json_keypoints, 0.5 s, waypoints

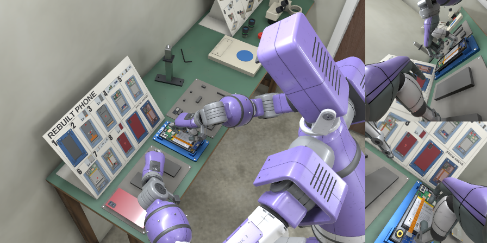R 500 20 31, 3 0 -100, 100 2 3, 26, tips 16 18 107, 16 76 108, 6 43 74, -10 40 66. L 520 194 58, 47 -27 -84, -31 84 -44, 55, tips 15 1 125, 15 -94 126, 6 -44 74, -10 -40 66. Base. Camera 87 708 1159, 32 -52 -79, -85 -53 0
{"right": {"points": [496.5, 20.1, 150.5, 476.4, 19.8, 29.9, 522.7, 20.6, 31.1], "thumb": [16.2, 18.1, 106.9], "index": [16.3, 75.5, 107.9], "middle": [6.0, 43.5, 74.4], "ring": [-9.7, 40.2, 66.2]}, "left": {"points": [464.0, 225.6, 159.5, 508.4, 225.3, 41.8, 531.7, 161.7, 74.9], "thumb": [14.6, 1.4, 124.7], "index": [14.6, -94.5, 125.9], "middle": [6.4, -43.6, 74.1], "ring": [-10.0, -40.2, 65.8]}, "base": [0.0, 0.0, 0.000]}

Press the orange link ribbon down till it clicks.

{"right": {"points": [497.1, 25.8, 146.2, 476.9, 25.5, 25.7, 523.5, 26.1, 26.8], "thumb": [16.9, 17.8, 107.1], "index": [16.2, 76.1, 107.8], "middle": [5.9, 43.5, 74.6], "ring": [-9.7, 40.2, 66.3]}, "left": {"points": [463.9, 225.6, 159.3, 508.3, 225.3, 41.7, 531.6, 161.8, 74.7], "index": [14.6, -94.6, 125.9], "middle": [6.4, -43.7, 73.9], "ring": [-10.0, -40.2, 65.9]}, "base": [0.1, -0.1, 0.000]}
